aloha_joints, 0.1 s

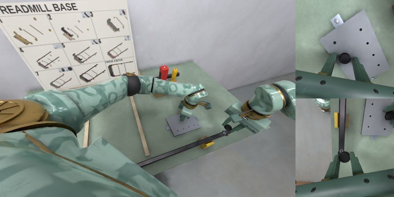R joints 90 38 -88 99 -131 105 -127, 500 -170 130, 1 0 -100, 42 91 1, 26. L joints 76 9 -86 73 -143 101 -52, 514 20 27, 0 0 -100, -100 -8 0, 42. Torso joints 299. Base. Head 32 50. Camera 147 41 550, 54 34 -77, 53 -85 0
[1.324, 0.165, -1.502, 1.274, -2.494, 1.755, -0.914, 0.38, 1.562, 0.659, -1.542, 1.737, -2.295, 1.836, -2.212, 0.24, 0.299, 0.000, 0.000, 0.000, 0.560, 0.873]

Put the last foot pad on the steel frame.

[1.323, 0.163, -1.503, 1.272, -2.494, 1.754, -0.913, 0.02, 1.562, 0.659, -1.542, 1.737, -2.295, 1.836, -2.212, 0.00, 0.299, 0.000, 0.000, 0.000, 0.558, 0.873]
